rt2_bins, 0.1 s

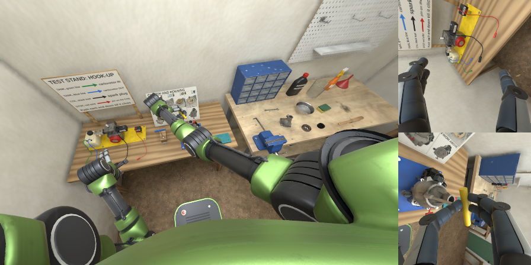R 692 -11 1143, 34 -74 -59, 25 -53 81, 7, tips 0 -12 145, 12 13 146, -12 13 146. L 426 386 1147, 69 33 -65, -58 -28 -76, 126, tips 0 75 145, 12 -74 147, -12 -74 147. Base. Head -12 58. Camera 102 -12 1834, 52 -11 -85, -21 -98 0

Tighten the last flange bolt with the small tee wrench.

0 128 128 128 128 128 128 255 128 126 130 128 129 129 128 129 129 128 128 128 128 128 128 0 128 128 128 128 128 128 128 128 128 128 128 128 128 128
